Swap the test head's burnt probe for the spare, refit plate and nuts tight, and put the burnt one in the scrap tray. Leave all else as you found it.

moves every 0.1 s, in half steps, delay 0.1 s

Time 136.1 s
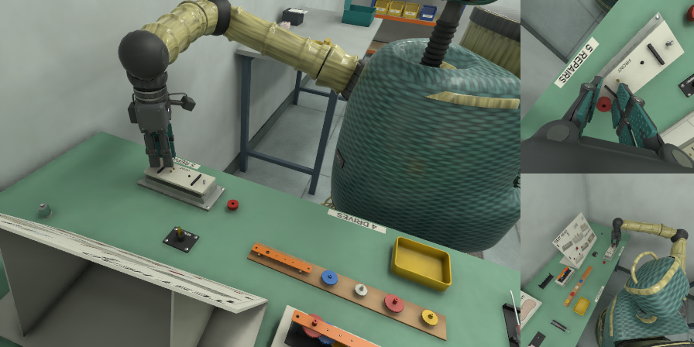C539 R450607396500600500508500400027e468557515

R418502488
R439502497
R484502508
R543500514
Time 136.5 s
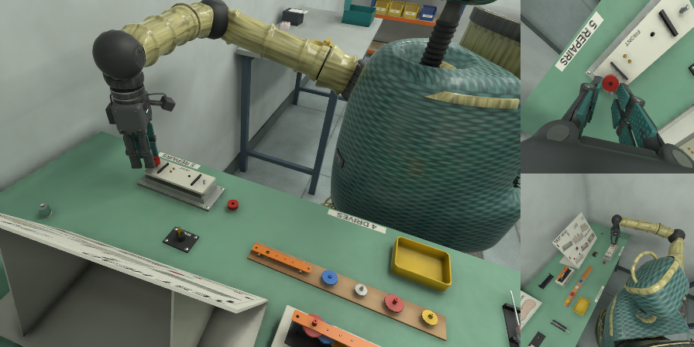C539 R439608395501600500507500400027e467559511

R582498512
R562498500
R513500488
R455502485e492508477
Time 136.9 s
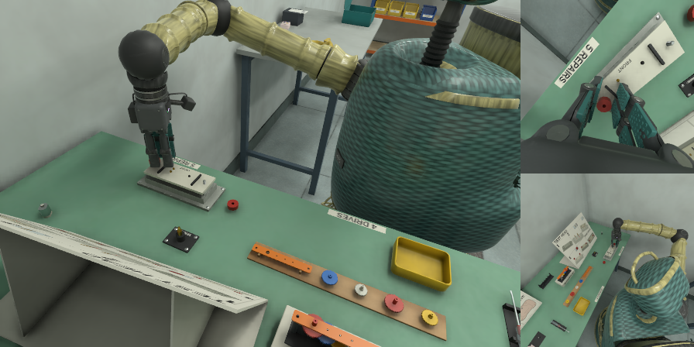C539 R450607397500600499508499400027e468557515

R420502488e489516474
R439504497
R484502508
R543498514
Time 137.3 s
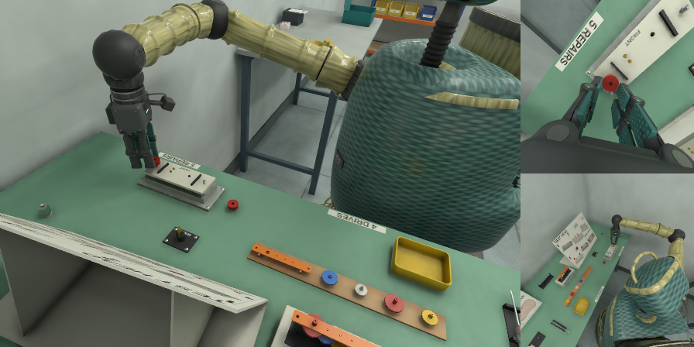C539 R439608395501600500507500400027e467559511

R582498512
R561500505
R518500497
R480502493
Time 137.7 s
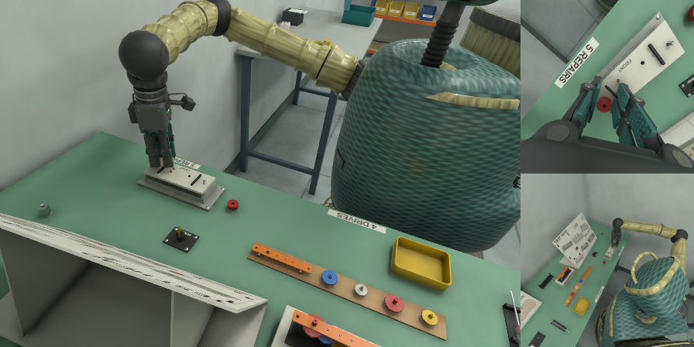C539 R450607397500600499508499400027e468558515

R459500494
R470500497
hold
hold
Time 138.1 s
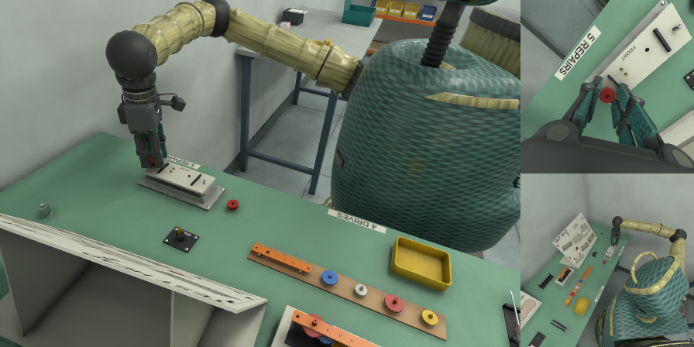C539 R444608396501600500508500400027e468558513

hold
hold
hold
R499498498501500502473
hold
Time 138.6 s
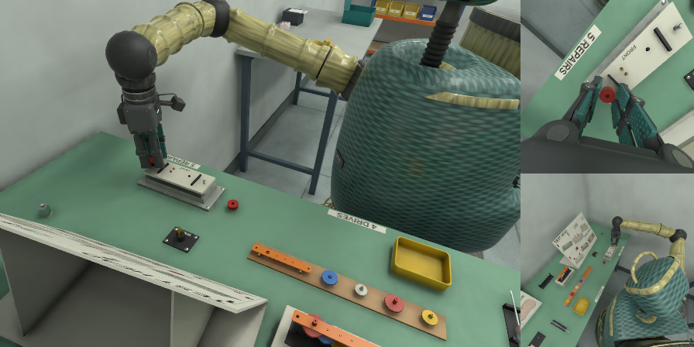C539 R444608396500600500508500400027e468558513

R500500500500500500500
hold
R500498500500484500500
R499498498500456500500e496514499
